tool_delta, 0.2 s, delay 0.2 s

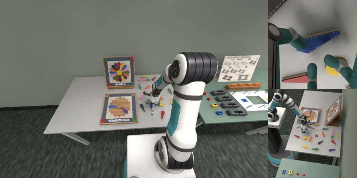R 181 756 462, 0 100 -1, 99 1 14, 40, tips 0 -28 133, 113 -37 129, 17 23 133, -17 23 133, -113 -37 129. Base. Camera 797, 0 75 66, 100 0 0

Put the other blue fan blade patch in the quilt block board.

R501503503500500502499t500500500i500500501m500500501r500500500l500500500 B500500500
